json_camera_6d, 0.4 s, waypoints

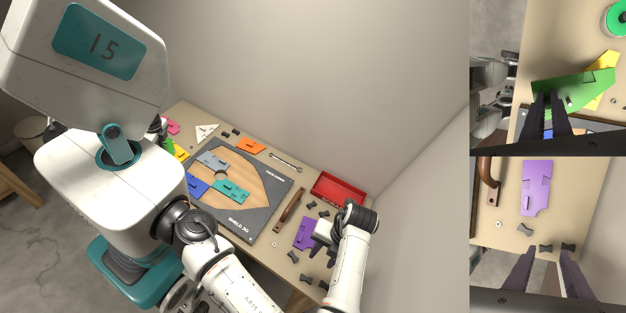R 261 307 734, -5 65 76, 86 42 -30, 44. L -308 2 1016, -6 64 77, 27 -73 63, 11. Base. Camera 882, 5 -64 -76
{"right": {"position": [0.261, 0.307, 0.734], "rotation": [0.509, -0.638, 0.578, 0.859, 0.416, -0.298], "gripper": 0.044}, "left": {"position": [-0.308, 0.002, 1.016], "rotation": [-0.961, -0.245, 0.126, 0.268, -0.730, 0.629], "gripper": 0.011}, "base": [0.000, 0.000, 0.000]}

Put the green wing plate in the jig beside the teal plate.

{"right": {"position": [0.261, 0.307, 0.734], "rotation": [0.509, -0.638, 0.577, 0.859, 0.417, -0.297], "gripper": 0.044}, "left": {"position": [-0.209, 0.053, 0.980], "rotation": [-0.406, -0.711, 0.574, 0.912, -0.279, 0.300], "gripper": 0.000}, "base": [0.000, 0.000, 0.000]}
